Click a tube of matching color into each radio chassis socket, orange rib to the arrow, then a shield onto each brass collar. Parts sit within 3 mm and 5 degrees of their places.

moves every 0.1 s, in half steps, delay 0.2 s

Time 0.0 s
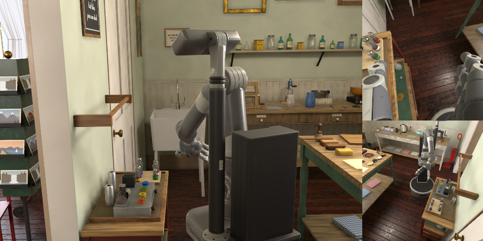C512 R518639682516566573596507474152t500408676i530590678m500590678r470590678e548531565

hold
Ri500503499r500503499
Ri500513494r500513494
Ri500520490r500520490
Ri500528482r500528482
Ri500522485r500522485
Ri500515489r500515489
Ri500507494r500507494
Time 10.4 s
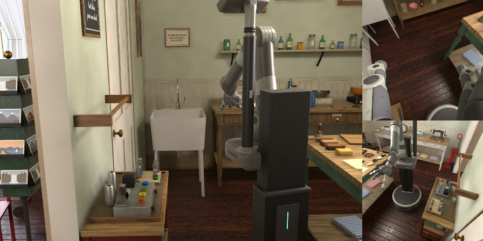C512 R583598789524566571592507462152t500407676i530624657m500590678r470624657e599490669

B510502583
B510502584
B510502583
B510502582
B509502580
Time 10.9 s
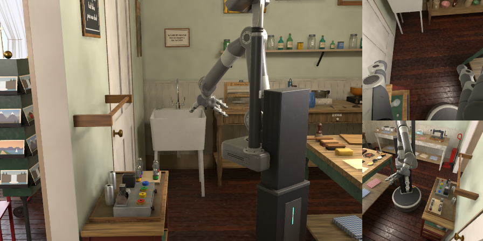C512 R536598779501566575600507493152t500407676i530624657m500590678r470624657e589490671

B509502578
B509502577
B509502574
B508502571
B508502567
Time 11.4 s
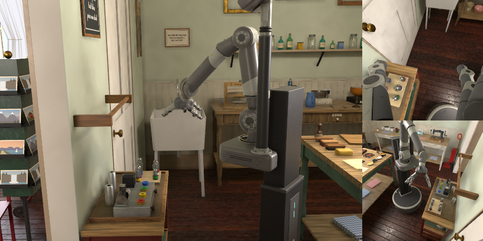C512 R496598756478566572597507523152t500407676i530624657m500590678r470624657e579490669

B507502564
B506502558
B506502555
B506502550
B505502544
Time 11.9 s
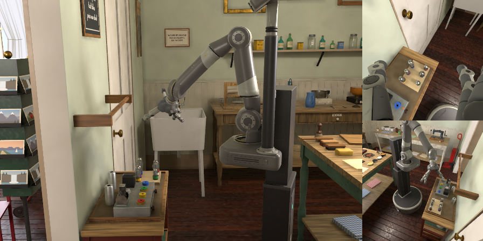C512 R470598729462566564588507546152t500407676i530624657m500590678r470624657e572490665

R501500502 B504502538
B503502533
B502502527
B501502521
R501500502 B501502515
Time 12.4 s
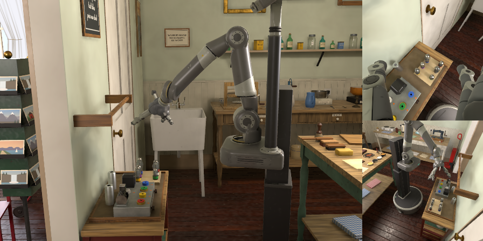C512 R458598710452566558580507559152t500407676i530624657m500590678r470624657e568490662

R502500504 B500502509
hold
hold
hold
hold
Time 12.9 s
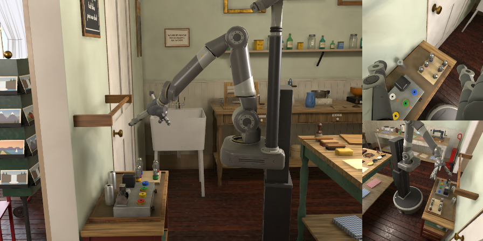C512 R456598706450566556578507562152t500407676i530624657m500590678r470624657e567490661

hold
hold
R491520513499506498500t500504500m500496500 B500500500
R482542527498510496500t500512500m500488500
R475558535498514496500
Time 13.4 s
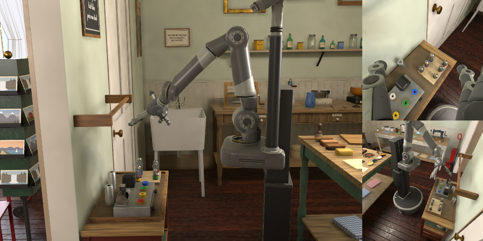C512 R456598706450566556578507562152t500407676i530624657m500590678r470624657e567490661

R476560537498516496500t500510499m500490499
R478560536497516495500t500508499m500490499
R477562534497518495500t500507500m500489500
R477564534495518496500t500507500m500488500
R478564531496518497500t500507500m500487500
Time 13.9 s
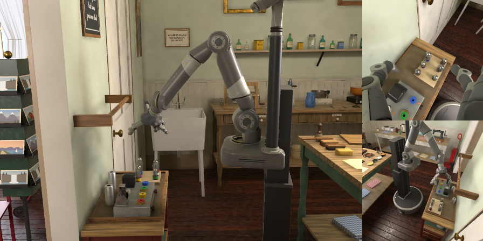C512 R450614716462570561587504549127t500423676i530624657m500572678r470624657e547495663

R480562531498520496500t500507500m500488500
R479564529497520495500t500508500m500488500
R479566529496518497500t500508499m500488500
R481566530496516497500t500509500m500488500
R481564530496516497500t500509500m500488500
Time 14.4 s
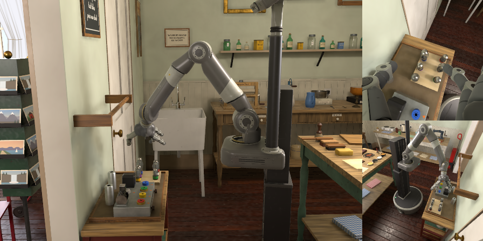C512 R444632725477573564595502532099t500432676i530624657m500555678r470624657e526506665

R481564528496516497500t500510500m500488500
R485558523499514498500t500510500m500488500
R488548517499510498500t500510500m500495500
R494526510t500510500m500495500
Rt500511500m500496500
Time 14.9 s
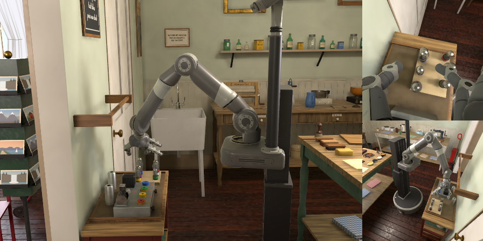C512 R439649732489575565598500517069t500445676i530624657m500537678r470624657e509520670

Rt500512500
Rt500512500
Rt500504499i500499501m500492498r500499501
R500500500t500517496i500495504m500473492r500495504
R501500497t500503499i500500499m500497499r500500499
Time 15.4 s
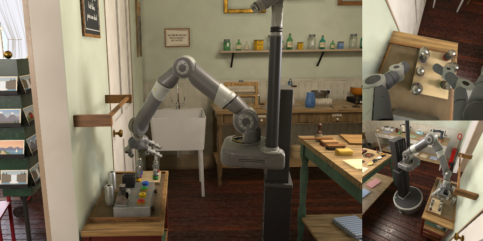C512 R439651733489576565599500517049t500460676i530624657m500533678r470624657e507523671

R499506485t500515497i500496503m500486496r500496503
R497516468t500498501i500503497m500516504r500503497
R499530453i500503498r500503498
R500544446t500494502
R500554455501500502500
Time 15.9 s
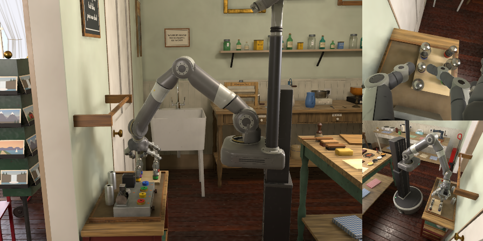C512 R439654728489576565599500517029t500470674i530622659m500522676r470622659e506524669

R499558467
R500548482
R499534494
R501518497
hold
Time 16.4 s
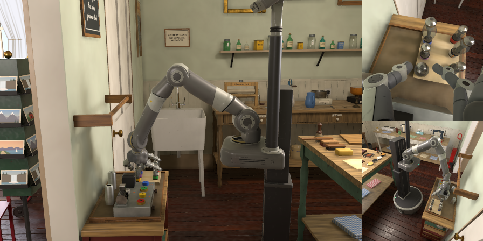C512 R438667719489575565599500516043t500465676i530625657m500532678r470625657e499532662

hold
hold
Rt500504500m500496500
Rt500512500m500489500
Rm500489500
Rt500502499i500499501m500497499r500499501
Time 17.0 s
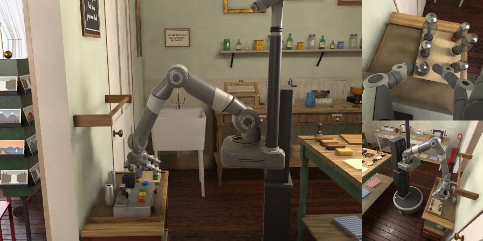C512 R438669719489575565599501517041t500467676i530625657m500531678r470625657e498534662

Rt500504499i500496504m500493498r500496504
Rt500507498i500493506m500488496r500493506
Ri500492507m500489497r500492507
R499500503t500508498i500490508r500490508
R499496503i500492506m500490497r500492506
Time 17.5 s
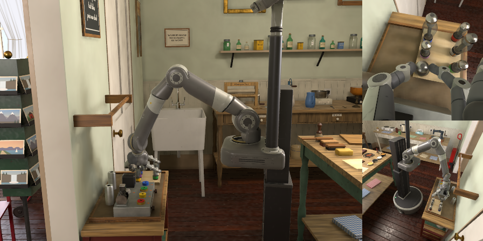C512 R438669719489575565599500517026t500474676i530619662m500523677r470619662e498534662

R500478500500498500500i500493505r500493505
R502456499500496500500
R503430496500488500500
R504414491500480500500i500498501r500498501
R510414470500476500500
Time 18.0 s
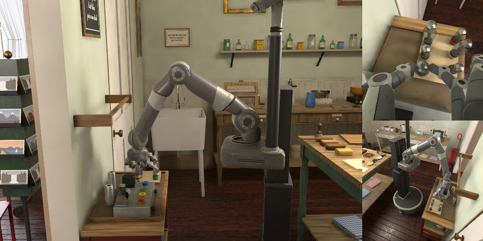C512 R439662719487575565598500519026t500474676i530609670m500523677r470609670e501530662

R515424450500476500500i500498501r500498501
R517444428499474498500i500496502r500496502
R521464418499472498500
R524480410500470500500i500496502r500496502
R524490407502470499500i500495502r500495502
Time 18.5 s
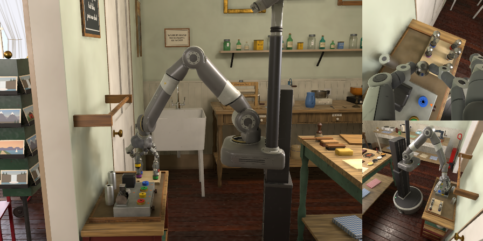C512 R442643706472576559591500542026t500474676i530605672m500523677r470605672e518512660

R524496405502472499500
R523500408500472500500i500495502r500495502
R524502407499470498500i500495502r500495502
R524502407499472498500
R522506406498472501500
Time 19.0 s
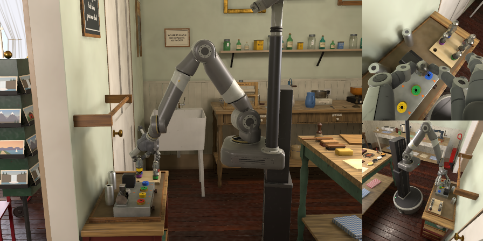C512 R448641680457575550575500566026t500474676i530598675m500523677r470598675e528505652

R521510409498472501500
R521520413499476498500e498504483
R519530423499478498500
R513538446500484500500
R508536471500490500500
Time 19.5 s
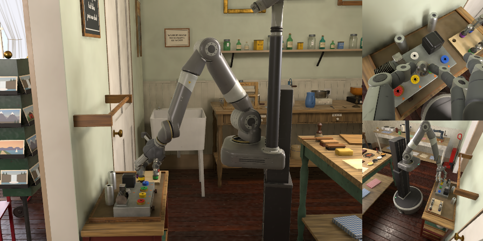C512 R453644655446576537556500583026t500474676i530595676m500523677r470595676e532503646

R504524489
hold
hold
hold
hold
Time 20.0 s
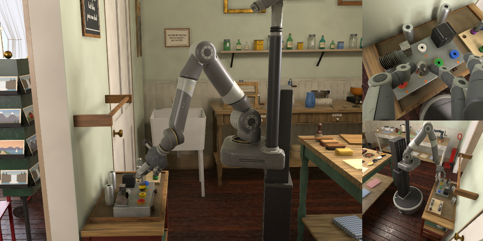C512 R455650649444576534551499586026t500474676i530595676m500523677r470595676e527507643

hold
R499508503498498501500t500517494i500505498m500476491r500505498
R499516503t500530486i500507497m500457478r500507497
R499518503t500539479i500504498m500446465r500504498
R500514500t500539479i500499500r500499500
R500512500t500539479i500496502m500445464r500496502
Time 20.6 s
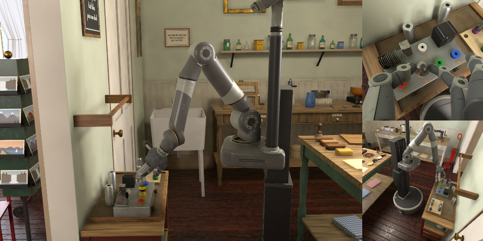C512 R454652649443576532550500587023t500475675i530600674m500522677r470600674e526508643

R500510500i500496502r500496502
R500510500
R500508500
R500504500
hold
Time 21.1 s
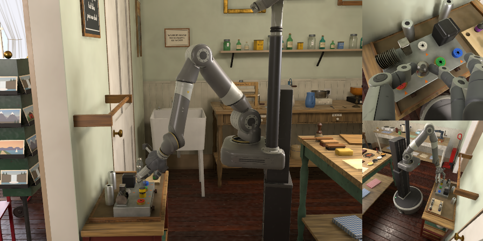C512 R454656649443576532550500587023t500476675i530596676m500522677r470596676e523510642

hold
R500508500
R500516500
R500518500
R503520501
R501524502
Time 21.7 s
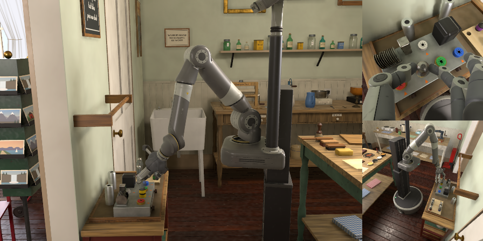C512 R454657649443575532550500587023t500476675i530596676m500522677r470596676e521511642

R501524502
hold
hold
R502516504
R502510504
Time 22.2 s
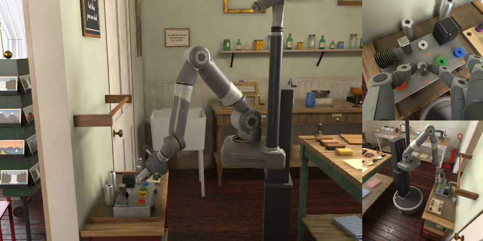C512 R454658649442575533550500587023t500476674i530596676m500522676r470596676e520512641

R502502504
R502496504
R501494502
hold
hold
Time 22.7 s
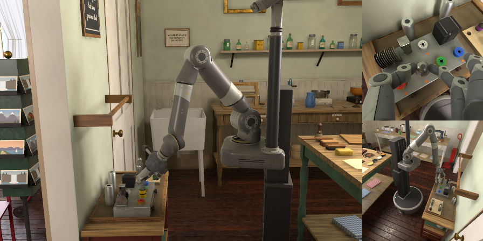C512 R454657649443576532550500587023t500476675i530596676m500522677r470596676e521511642

R501498502t500530486i500499500m500456476r500499500
Rt500511496m500483494
Rt500499500i500501500m500500501r500501500
R499494503t500498500i500501500m500502500r500501500
R499474503t500498500m500503500
R500454509500502500500t500497500m500504500
R506446535500504500500t500493500i500514492m500507500r500514492
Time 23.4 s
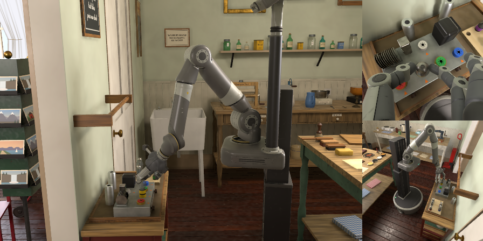C512 R454656649443576533550500587027t500473675i530596676m500524677r470596676e522511642

R508452565501508502500i500517490m500507500r500517490
R509476588501510502500i500517490r500517490
R508500599501510502500t500497501i500515490m500503501r500515490
R509512601501510502500i500512491r500512491
R510514600503512501500i500509493r500509493
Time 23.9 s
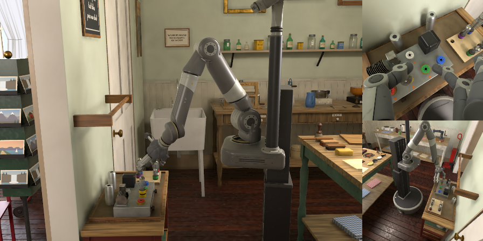C512 R456645665444575536555500584041t500467675i530613666m500532677r470613666e532503649

R510514600503512501500i500505495r500505495
R509514601501512502500
R510516603501514502500
R510516603501514502500i500505496r500505496
R509514601501512502500i500505496r500505496
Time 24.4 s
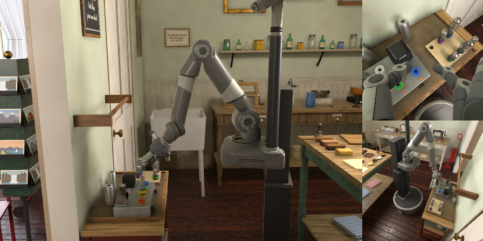C512 R459649693448574543564500577044t500465676i530620661m500533678r470620661e528505659

R510514600503512501500
R510514600503512501500
R510514598501510502500
R510514598501510502500
R510512596501510502500
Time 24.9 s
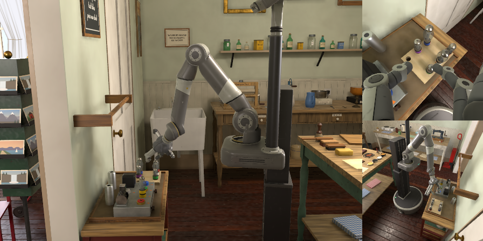C512 R461653721453573550572500569044t500465676i530624657m500533678r470624657e523509672

R508510577500508500500
R506508555502506499500
R503502528
hold
R502500499
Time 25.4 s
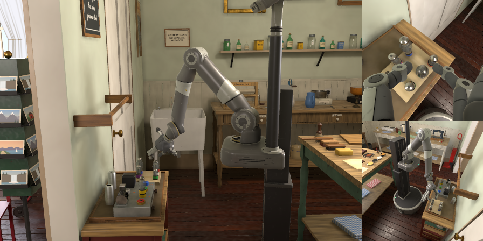C512 R464656741456572553577500564044t500465676i530624657m500533678r470624657e521513684

hold
R500502500
R500514500
R499528498
R497534499
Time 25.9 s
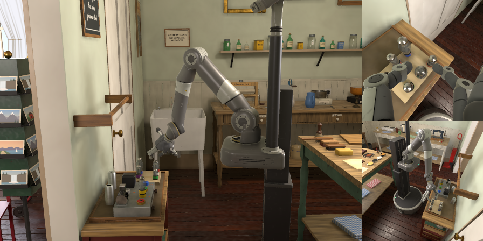C512 R464657742456572554577500564044t500465676i530624657m500533678r470624657e521514685

R500534500
R500528500
R500522500
R500516500
R502510499
